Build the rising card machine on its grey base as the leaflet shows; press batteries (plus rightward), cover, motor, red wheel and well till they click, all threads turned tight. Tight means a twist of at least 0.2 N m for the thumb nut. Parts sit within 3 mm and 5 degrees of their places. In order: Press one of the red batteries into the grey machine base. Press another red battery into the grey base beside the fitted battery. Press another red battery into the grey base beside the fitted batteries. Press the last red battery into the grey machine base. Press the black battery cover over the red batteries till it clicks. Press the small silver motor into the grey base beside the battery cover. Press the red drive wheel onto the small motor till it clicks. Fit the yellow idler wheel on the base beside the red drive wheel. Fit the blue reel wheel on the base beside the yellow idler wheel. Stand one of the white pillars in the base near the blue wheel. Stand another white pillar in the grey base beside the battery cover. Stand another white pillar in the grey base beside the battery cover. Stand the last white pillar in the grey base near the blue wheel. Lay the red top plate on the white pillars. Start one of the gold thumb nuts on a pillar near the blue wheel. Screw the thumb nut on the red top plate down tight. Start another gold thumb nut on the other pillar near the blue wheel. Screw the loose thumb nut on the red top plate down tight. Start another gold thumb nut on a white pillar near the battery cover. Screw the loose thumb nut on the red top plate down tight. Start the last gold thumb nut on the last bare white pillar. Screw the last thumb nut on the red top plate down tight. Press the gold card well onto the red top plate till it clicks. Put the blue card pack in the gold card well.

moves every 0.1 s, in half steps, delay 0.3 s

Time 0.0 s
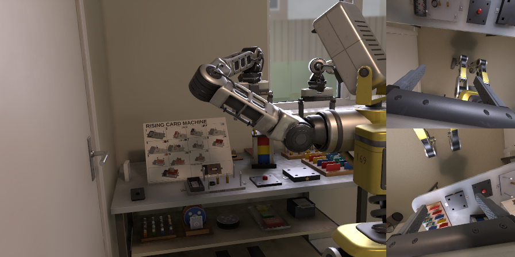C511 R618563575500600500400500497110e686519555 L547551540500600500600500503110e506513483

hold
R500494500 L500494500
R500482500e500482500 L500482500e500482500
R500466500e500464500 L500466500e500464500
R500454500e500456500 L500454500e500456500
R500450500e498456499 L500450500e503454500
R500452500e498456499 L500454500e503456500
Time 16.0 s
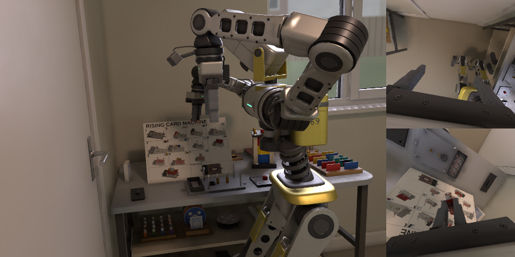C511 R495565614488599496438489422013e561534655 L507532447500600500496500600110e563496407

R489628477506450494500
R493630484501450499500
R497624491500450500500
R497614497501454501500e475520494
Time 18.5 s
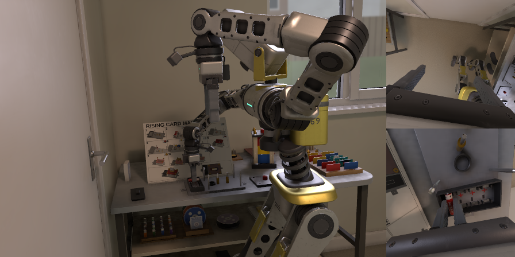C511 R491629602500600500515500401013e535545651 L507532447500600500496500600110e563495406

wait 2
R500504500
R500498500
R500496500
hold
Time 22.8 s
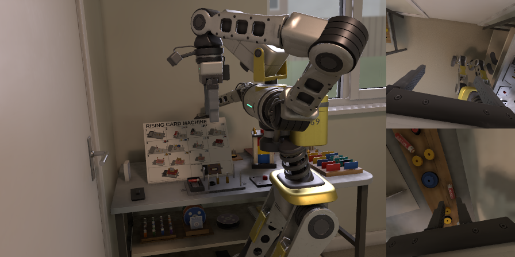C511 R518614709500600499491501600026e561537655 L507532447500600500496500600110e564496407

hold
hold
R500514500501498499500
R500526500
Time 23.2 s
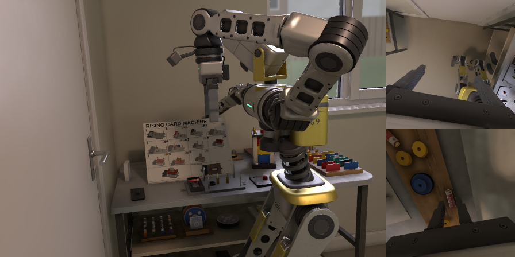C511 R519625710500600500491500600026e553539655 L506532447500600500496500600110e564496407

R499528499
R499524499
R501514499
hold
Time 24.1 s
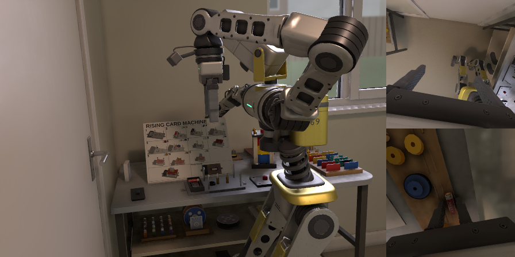C511 R519631709500600500490500599026e549541654 L507532447500600500496500600110e563496407

hold
hold
R500474500
R500444500
R500414497499500501500
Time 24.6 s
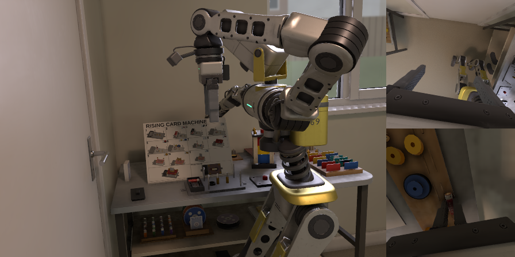C511 R518631709500600500490500599013e548541654 L507532447500600500496500600110e563496407

R499392493e562476502
R499378493e554474496 Le501496499
R497372489500500500500e544480494
R498372483506500503500
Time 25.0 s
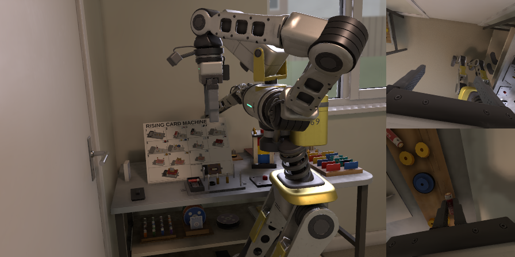C511 R518620709500600500490500599013e557538655 L507532447500600500496500600110e563496407

R496372476512500510500
R492376466519498520500
R489380453525490526500
R483392433526466525500e577502471
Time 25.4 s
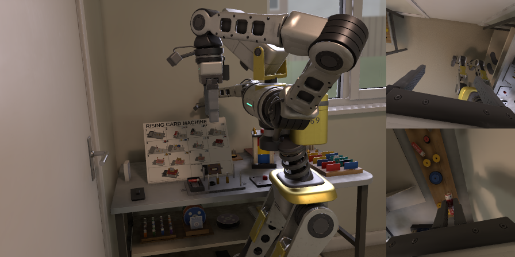C511 R518592707498600502490498599013e569533654 L506533447500600500496500600110e564495406

R478410413525440518500
R473444393520428509500
R469474378513426502500
R468492370509426497500e513514493
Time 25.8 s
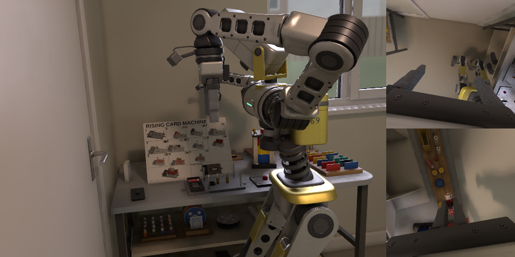C511 R516566697480596519481477595013e586530648 L507533447500600500496500600110e564495407

R467502369507426496500e504514499
R467504369507426496500e493508504
R468502368506426494500e478508512
R470502366503426486500e451498524
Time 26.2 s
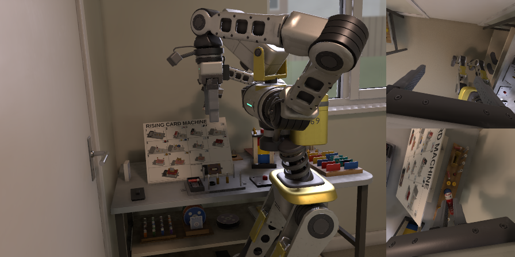C511 R510558672467593517436465569013e593532645 L507533447500600500496500600110e564495407

R468502368503426477500e417494537
R468504368504424475500
R468506368505424476500
R471526373508424479500
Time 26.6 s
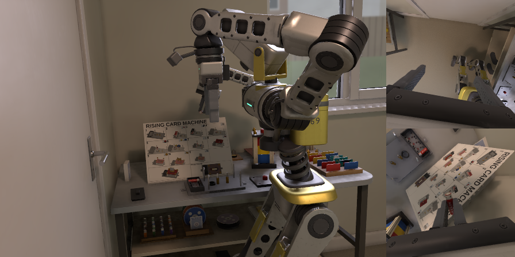C511 R504558644467594505409466523013e588533647 L507533447500600500496500600110e564495407

R473550385508426482500
R480580406507426485500
R484604427509426486500
R490618449510428488500
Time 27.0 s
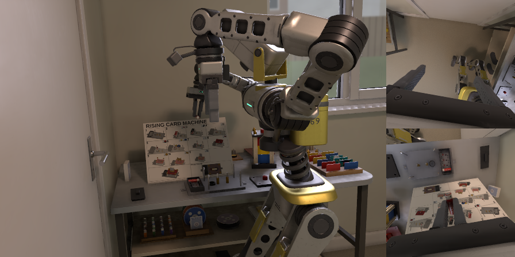C511 R497560616484599496407484468013e562532654 L507532447500600500496500600110e564495407

R492624463507428490500
R494628476504426496500
R496628484501426499500
R497624491500430500500e483526494
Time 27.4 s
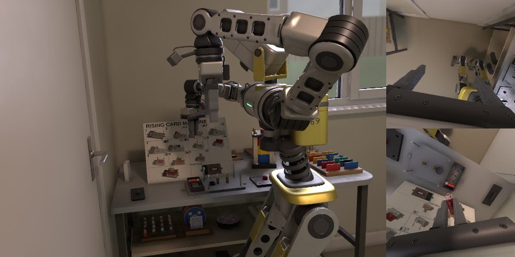C511 R493581599497600499437497422013e542536653 L507532447500600500496500600110e564495407

R499614496499436501500e485524493
R500588500499452501500
R501558501501468501500
R501528501501482501500
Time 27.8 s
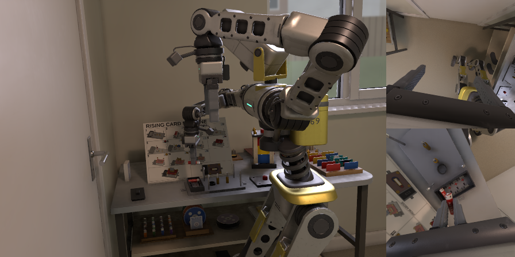C511 R492609595501600500488500401013e535544651 L507532447500600500496500600110e564495407

hold
hold
R500500500
hold
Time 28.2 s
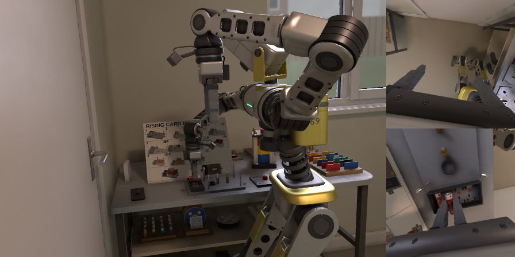C511 R492623595500600500515500401013e533547650 L507532447500600500496500600110e564495407

R499506501
R499510501
R500512500
R500510500
R499506499
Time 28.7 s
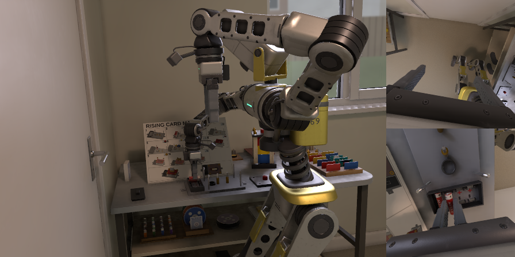C511 R492624595500600500515500401013e533547650 L507532447500600500496500600110e564495407

R497504500
R497506500
R500510500
R500514500
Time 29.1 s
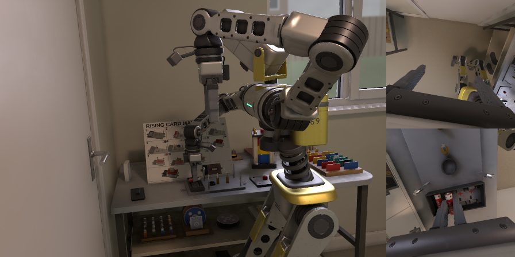C511 R492626595500600500515500401013e533548650 L507532447500600500496500600110e564495407

R500516500
R499518499
R500522500
hold
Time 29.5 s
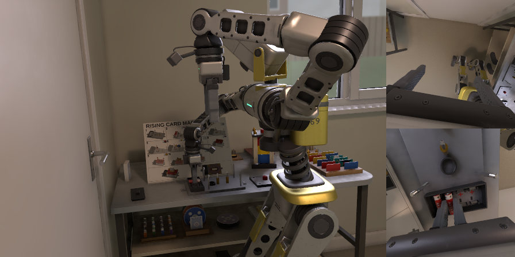C511 R492628595500600500515500401013e532549650 L507532447500600500496500600110e564495407

R500514500
hold
hold
R500506500
R500498500
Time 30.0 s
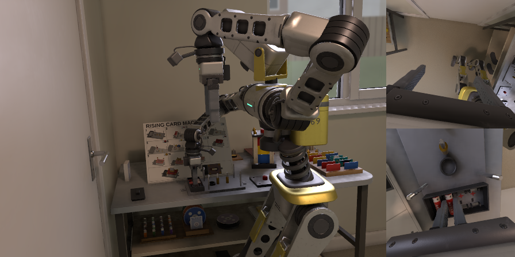C511 R492629595500600500515501401013e532550649 L507533447500600500496500600110e564495407

R500496500
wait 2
R500496500500500500510
R500496500500500500504
R500494500
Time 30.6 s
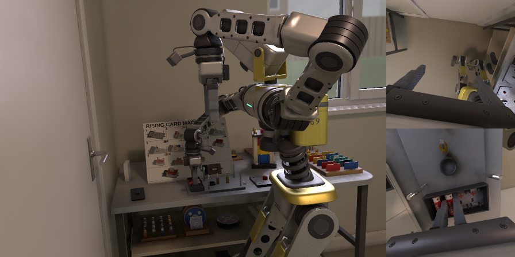C511 R492629595500600500515500401013e532550650 L506532447500600500496500600110e564495407

R500476500
R500450500500504500500
R501418501499526499500
R503392506497550497500
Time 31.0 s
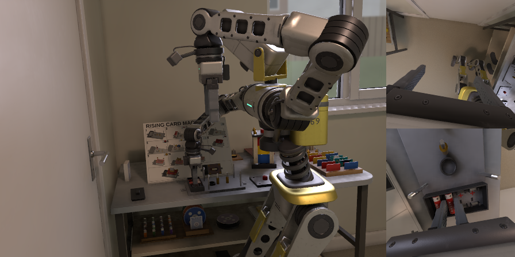C511 R492628595500600500515500401017e532549650 L507532447500600500496500600110e564495407

R504380510497560494500
R505376511497564494509
R508376517494566497500
R513376526493566498500
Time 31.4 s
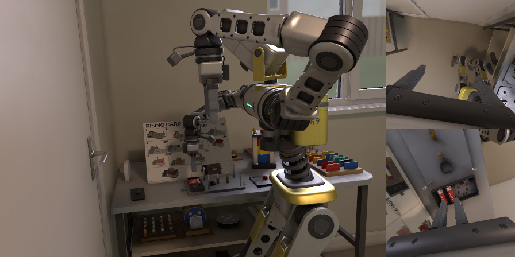C511 R492611596500600499496499400017e536544652 L507532447500600500496500600110e564495407

R517380539492566500500
R521388551493566501500
R532408572493566501500
R541430590493566501500e600490498
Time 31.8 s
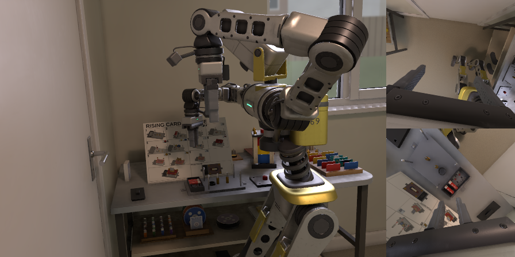C511 R494584600501600495449496414026e544536654 L507533447500600500496500600110e564495407

R547460605496566501500e613496489
R549486613497566503500
R551496617498566504500
R551498617501564507500
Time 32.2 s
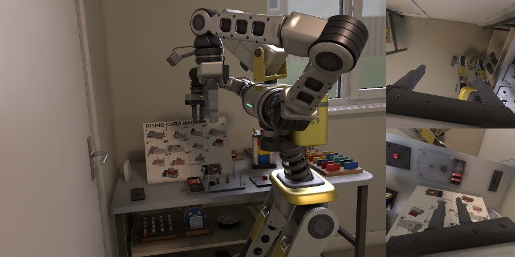C511 R501563615495599490414491449026e562532654 L507532447500600500496500600110e564495407

R551500617503564511500e584506461
R552502619504566513500e573508461
R553502617503566506500e547502472
R552500616503564497500
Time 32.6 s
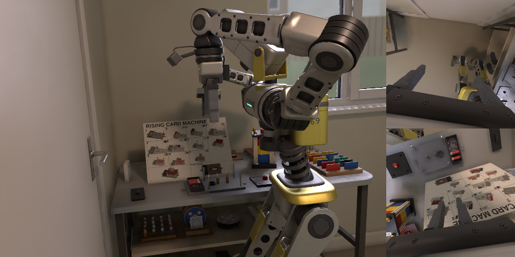C511 R512561640487599493401487497026e587531648 L507532447500600500496500600110e564495407

R548504617500564492500
R549510616497564489500
R545526609495562486500e477488514
R539538593493558484500
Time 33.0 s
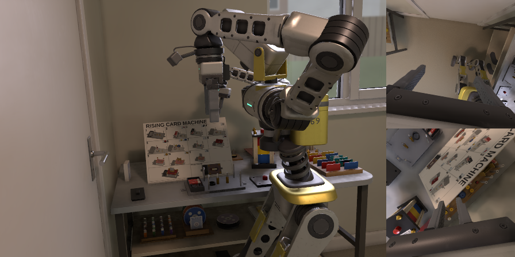C511 R523561666481598503412482544026e598531642 L507533447500600500496500600110e564495407

R524544560492544483500
R511540529492528486500
R501524510495512491500
hold
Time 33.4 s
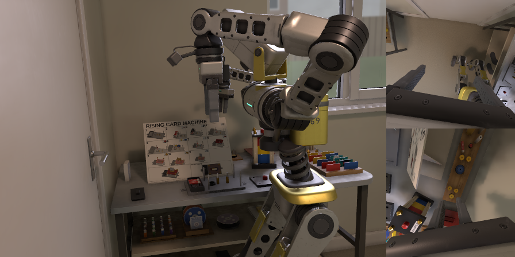C511 R534566689493600504441493580026e593528644 L507532447500600500496500600110e564495406

R497502500500500500500
hold
B501500500
B509500504
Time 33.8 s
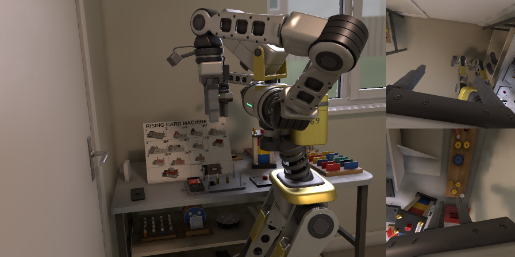C511 R535572693500600500451500587026e589527646 L507532447500600500496500600110e564495406

B523500510
B538501516
B549501520
B554501522
R499500498 B553501521
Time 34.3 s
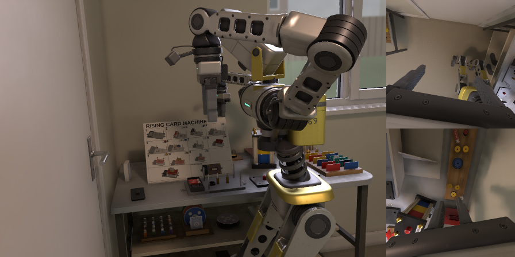C511 R529572692500600500450500587026e583527646 L504532446499600500494500600110e561495406

B547501519
R503498500 B535500514
B520500508
hold
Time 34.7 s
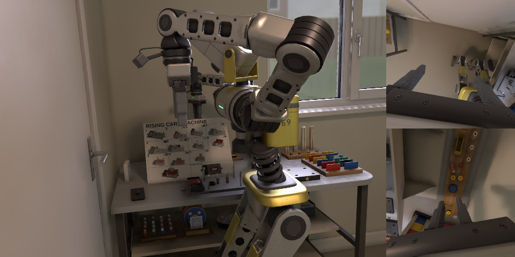C511 R495572687500600500445500583026e553527645 L486533440500600500488500599110e546495404

hold
hold
hold
hold
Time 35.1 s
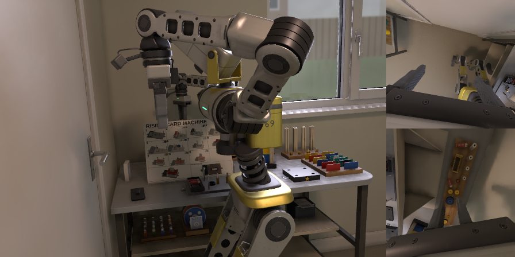C511 R480572684500600500442500582026e539527644 L477533437500600500485500599110e539495403

hold
hold
Re503492498
Re499468496
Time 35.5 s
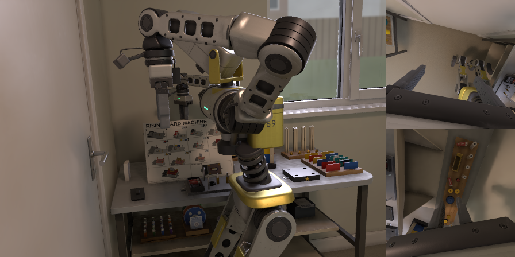C511 R481572685500600500442500582026e540527644 L478532437500600500485500599110e539495403

Re497450492
Re497448490
Re494448489
Re489448489
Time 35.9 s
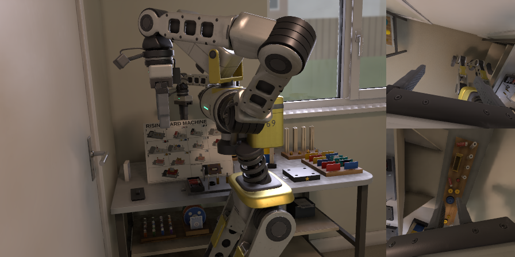C511 R481572685500600500442500582026e540524644 L478533437500600500485500599110e539495403

Re487450487
Re485452487
Re481452485
Re478452484
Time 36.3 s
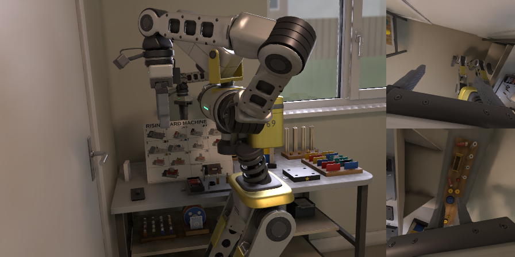C511 R481572685500600500442500582026e538512641 L478533437500600500485500599110e539495403

Re473456485
Re472458483
Re469460483
Re467462483
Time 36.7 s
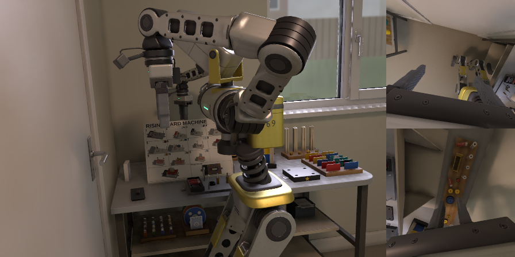C511 R481572685500600500442500582026e534502638 L478532437500600500485500599110e539495403

Re464466482
Re473476488
hold
hold
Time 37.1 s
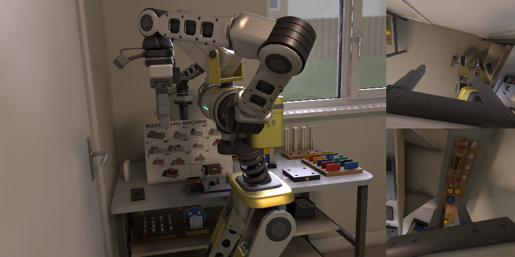C511 R481572685500600500442500582026e527493634 L478533437500600500485500599110e539495403

R500500500
hold
hold
R500508500
R503518500500504500500
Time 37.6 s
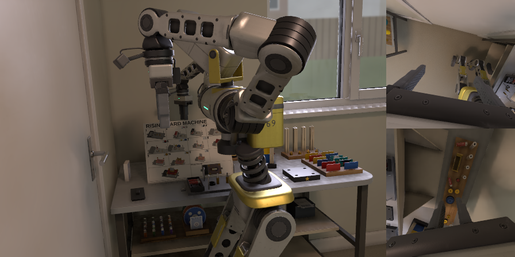C511 R481572685500600500442500582026e523490633 L478532437500600500485500599110e539495403

R503546500500506500500
R502580499500508500500
R500604500500508500500
R501612502
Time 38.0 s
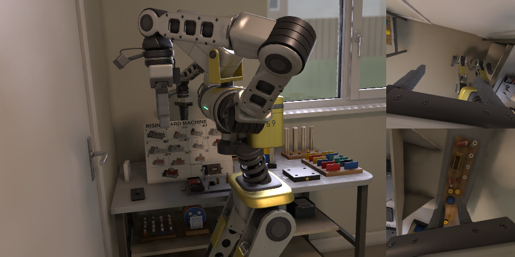C511 R481575685500600500444500583026e523490633 L478532437500600500485500599110e539495403

R500612500
R500610500
R500606500
R500596500
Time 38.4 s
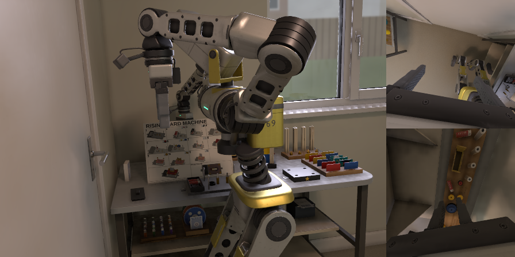C511 R481598685500600499447501585026e520499639 L478532437500600500485500599110e539495403

R500576500
R500552500
R500528500
hold
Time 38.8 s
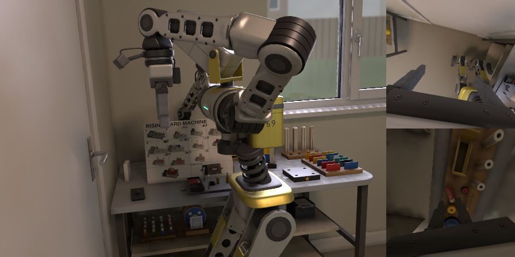C511 R481620684500600499447501585026e514512645 L478532437500600500485500599110e539495403

hold
hold
hold
R502512499500492500500
R503522500500486500500
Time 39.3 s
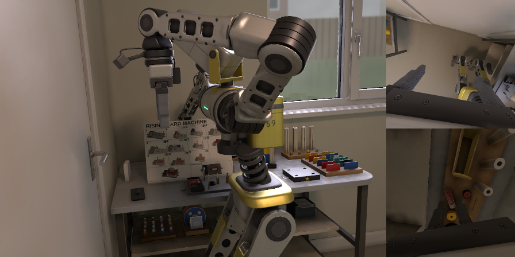C511 R481625685500600500447500585026e512517647 L478532437500600500485500599110e539495403

R500528500500490500500
R500526500
R499516498
hold
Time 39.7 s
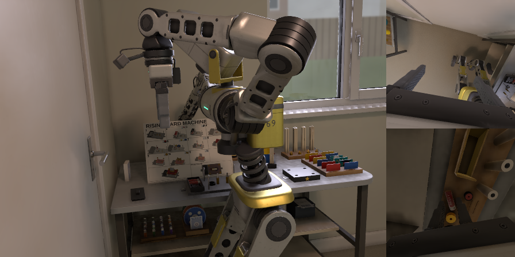C511 R482628685500600500442500582026e511518647 L478532437500600500485500599110e539495403

hold
R500500500500500500474
hold
hold
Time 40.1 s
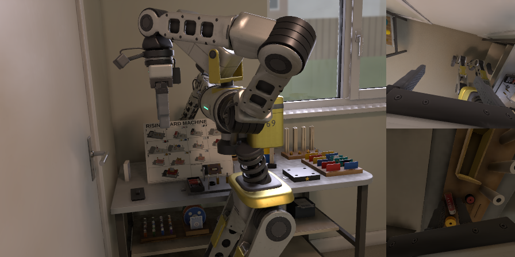C511 R481631684500600500442500581026e510521648 L478532437500600500485500599110e539495403

hold
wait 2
R500478500
R500452500
R501422502
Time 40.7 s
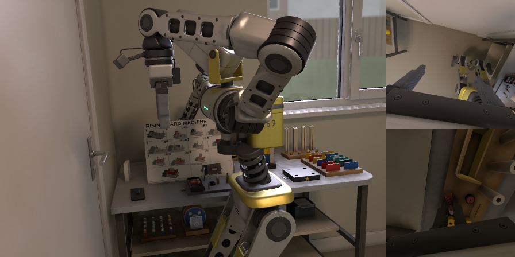C511 R482631684500600500442500581013e510521648 L478532437500600500485500599110e539495403

R502402499
R502388499
R500384500
R500382500
